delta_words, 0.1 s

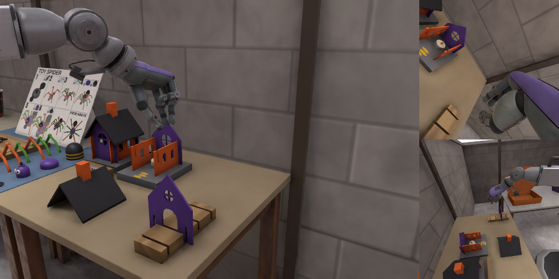R -99 179 679, 35 93 -13, 51 -7 86, 15, tips 15 33 122, 24 62 123, 7 63 123, -8 31 78, -18 32 71. Base. Camera 1192, 0 31 95, 100 1 0

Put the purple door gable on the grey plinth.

R right 8 down 27 near 49 tipnear 1 cw 1 close 1t500499500i500500500m500500500r500500500l500500501
